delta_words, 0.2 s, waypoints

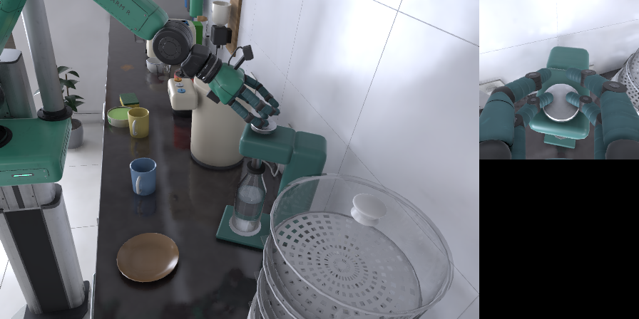R 110 365 697, 85 52 -2, -3 0 -100, 17, tips 18 -17 147, 18 16 146, -18 17 146, -18 -16 146. Camera 1622, 7 58 81, 99 -12 0

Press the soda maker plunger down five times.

R down 9 tipleft 1 open 1t500500500i500500500m500500501r500499500
